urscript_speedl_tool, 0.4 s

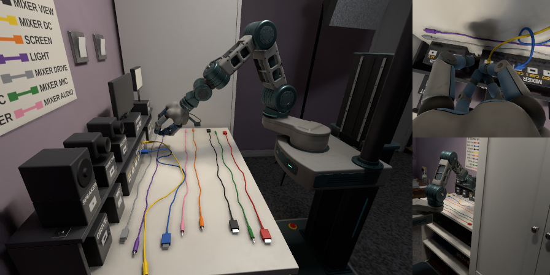R -196 335 839, -70 70 12, -48 -34 -81, 27, tips 0 -33 157, 9 0 156, 0 14 159, -8 0 156. Base. Camera 430, 0 40 92, 100 -1 0

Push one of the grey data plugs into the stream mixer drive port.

speedl(in_tool([-0.073, -0.085, 0.026, 0.19, -0.14, 0.63]), a=5)
rq_move(235)
set_thumb([0.000, 0.000, 0.000])
set_index([0.000, 0.000, 0.000])
set_middle([0.000, 0.000, 0.000])
set_ring([0.000, 0.000, 0.000])
set_base([0.000, 0.000, 0.000])
